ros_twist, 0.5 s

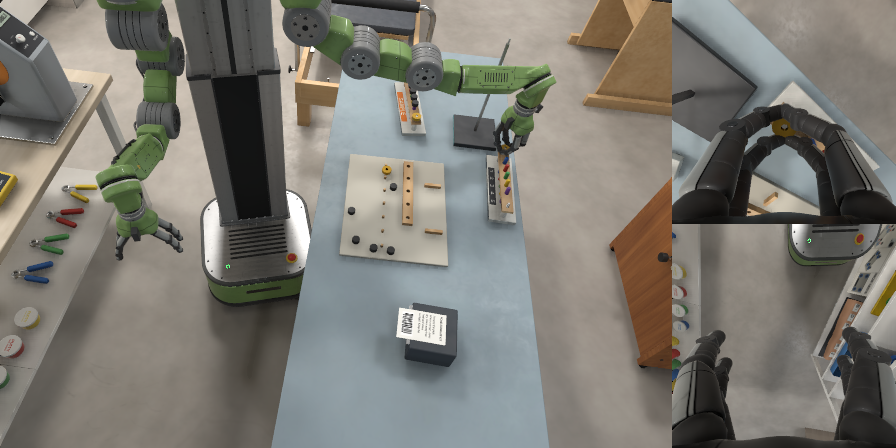R 422 -262 63, 0 0 -100, 0 100 0, 126, tips 18 -74 147, 18 74 147, -18 74 147, -18 -74 147. L 230 796 78, 0 0 -100, 93 38 -1, 0, tips 20 1 145, 18 -5 145, -18 -4 145, -18 7 146. Base. Camera 1169 34 1143, -56 15 -82, 19 98 5

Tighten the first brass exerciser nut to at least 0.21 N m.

right_twist: {linear: {x: 0.000, y: 0.000, z: 0.000}, angular: {x: 0.00, y: 0.00, z: 0.00}}
right_gripper: {position: 0.126}
right_thumb: {thumb_x: 0.000, thumb_y: 0.000, thumb_z: 0.000}
right_index: {index_x: 0.000, index_y: 0.000, index_z: 0.000}
right_middle: {middle_x: 0.000, middle_y: 0.000, middle_z: 0.000}
right_ring: {ring_x: 0.000, ring_y: 0.000, ring_z: 0.000}
left_twist: {linear: {x: -0.002, y: 0.000, z: 0.000}, angular: {x: -0.01, y: 0.00, z: -2.07}}
left_gripper: {position: 0.000}
left_thumb: {thumb_x: 0.000, thumb_y: 0.000, thumb_z: 0.000}
left_index: {index_x: 0.000, index_y: 0.000, index_z: 0.000}
left_middle: {middle_x: 0.000, middle_y: 0.000, middle_z: 0.000}
left_ring: {ring_x: 0.000, ring_y: 0.000, ring_z: 0.000}
cmd_vel: {linear: {x: 0.000, y: 0.000}, angular: {z: 0.000}}
